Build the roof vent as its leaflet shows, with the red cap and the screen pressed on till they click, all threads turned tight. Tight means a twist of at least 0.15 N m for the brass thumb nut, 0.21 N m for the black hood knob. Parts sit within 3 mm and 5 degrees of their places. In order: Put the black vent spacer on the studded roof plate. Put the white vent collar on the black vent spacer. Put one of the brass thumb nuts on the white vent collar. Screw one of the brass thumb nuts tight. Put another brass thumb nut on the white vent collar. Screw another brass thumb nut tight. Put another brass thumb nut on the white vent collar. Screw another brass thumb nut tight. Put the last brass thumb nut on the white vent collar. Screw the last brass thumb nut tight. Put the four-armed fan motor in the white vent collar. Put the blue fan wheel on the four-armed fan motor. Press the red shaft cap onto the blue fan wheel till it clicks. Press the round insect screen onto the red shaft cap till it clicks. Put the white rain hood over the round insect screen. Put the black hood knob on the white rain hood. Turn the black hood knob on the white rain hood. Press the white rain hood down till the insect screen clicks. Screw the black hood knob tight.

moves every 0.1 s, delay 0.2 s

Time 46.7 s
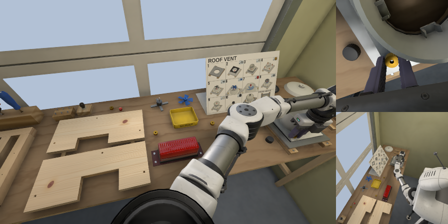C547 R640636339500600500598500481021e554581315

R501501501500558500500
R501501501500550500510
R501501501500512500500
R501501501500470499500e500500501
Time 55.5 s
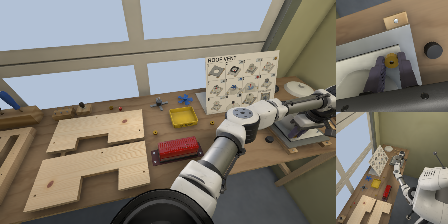C547 R640637339500600500401500483021e554585314

R500500500500500500492
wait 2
R501500500500523500500
R501500500500545500500
R500500500500554500500e499496501
R500500500500555500500
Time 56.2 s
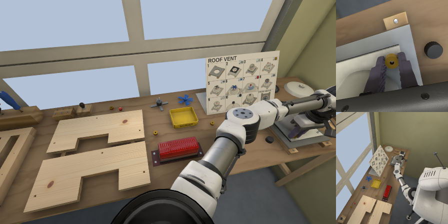C547 R640637339500600500400500505021e554585314

R500500500500556500500
R500500500500556500500
R500500500500555500500e499498500
R500500500500555500500
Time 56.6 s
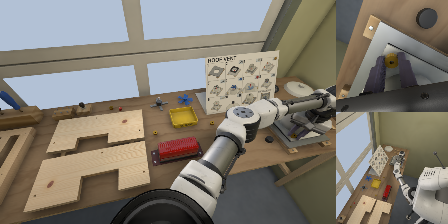C547 R640637339500600500434500575021e554584314

R500500500501555500500e499497501
R500500500501556499500
R500500500500556500500
R500500500500555500500e500497500
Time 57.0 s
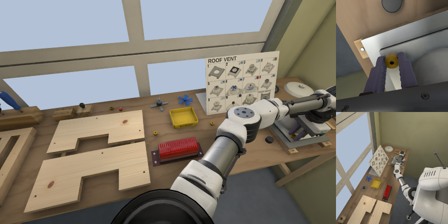C547 R640637339500600500509500600021e553584314

R500500500500555500500
R500500501501555500500
R500500501501555500500e499496501
R500500501501556500500
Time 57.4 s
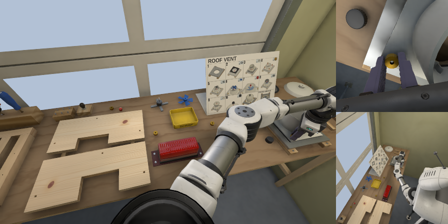C547 R640637339500600499578500562021e554583314

R500500501501556500500
R500500501500555500500
R500500501500555500500e499497500
R500500501500555499508
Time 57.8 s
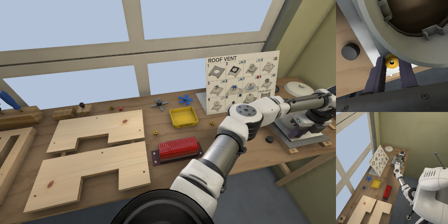C547 R640637339500600500599500486021e554582314

R500500501500555499500
R501500501501548499510
R501500501500509500500e499498501
R500501499500466500500
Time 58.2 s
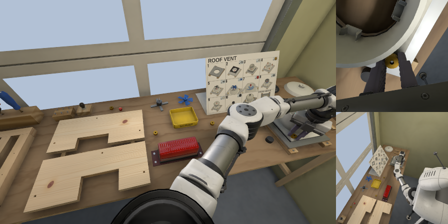C547 R640637339500600500559500420027e553581314

R500500500500443500500
R500499500500439499500
R500501500499439500500e500499499
R500500500499439500500
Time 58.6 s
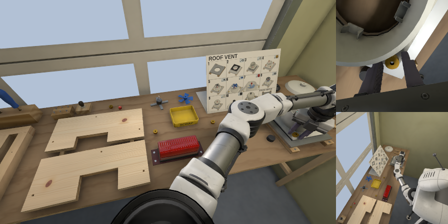C547 R640634339500600500589500455031e553580315

R500500499500439500500
R500502499500439500500
R500499501500439500500e500500500
R500499500500439500500
